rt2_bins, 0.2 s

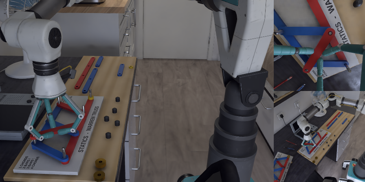R 589 83 36, 1 0 -100, -27 96 0, 20, tips 0 -21 167, 11 8 166, -11 8 166. Base. Camera 495 778 513, -16 -88 -44, -98 19 0

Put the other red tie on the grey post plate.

0 128 128 121 128 128 128 248 128 128 128 128 128 128 128 128 128 128 128 128
